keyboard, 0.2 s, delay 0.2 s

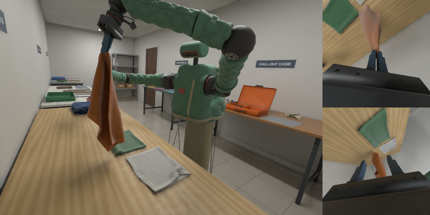R -379 182 1084, 40 68 -61, 91 -21 36, 59. L -242 -69 673, -26 95 -17, -25 -24 -94, 5. Base. Camera 1264, 1 24 97, 100 -6 0

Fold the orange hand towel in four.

R> a1 r2 w3 k2 l1 z9 L> a8 w27 k2 e8 l1 x5
